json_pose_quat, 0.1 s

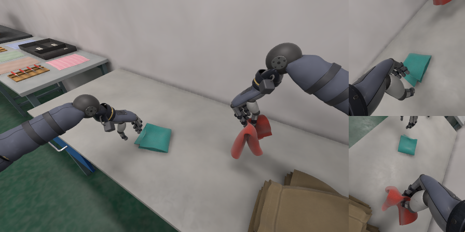R 502 -247 1022, -24 -34 -91, 52 75 -41, 5, tips 12 28 125, 20 48 125, 3 48 126, -13 47 122, -28 49 110. L 556 177 907, 0 -1 -100, -67 74 -1, 42, tips 15 -18 124, 21 -75 126, 4 -75 126, -13 -76 122, -27 -78 109. Base. Head 0 42. Camera 134 0 1387, 74 0 -67, 0 -100 0
{"right": {"position": [0.502, -0.247, 1.022], "rotation": [0.063, -0.293, -0.933, 0.200], "gripper": 0.005, "thumb": [0.012, 0.028, 0.125], "index": [0.020, 0.048, 0.125], "middle": [0.003, 0.048, 0.126], "ring": [-0.013, 0.047, 0.122], "little": [-0.028, 0.049, 0.110]}, "left": {"position": [0.556, 0.177, 0.907], "rotation": [0.001, -0.358, 0.934, -0.004], "gripper": 0.042, "thumb": [0.015, -0.018, 0.124], "index": [0.021, -0.075, 0.126], "middle": [0.004, -0.075, 0.126], "ring": [-0.013, -0.076, 0.122], "little": [-0.027, -0.078, 0.109]}, "base": [0.000, 0.000, 0.000], "head": [-0.001, 0.731]}

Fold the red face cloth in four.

{"right": {"position": [0.502, -0.246, 1.022], "rotation": [0.063, -0.293, -0.933, 0.201], "gripper": 0.000, "thumb": [0.017, 0.052, 0.118], "index": [0.020, 0.039, 0.121], "middle": [0.004, 0.042, 0.123], "ring": [-0.013, 0.047, 0.121], "little": [-0.028, 0.050, 0.109]}, "left": {"position": [0.556, 0.178, 0.907], "ring": [-0.013, -0.075, 0.122]}}
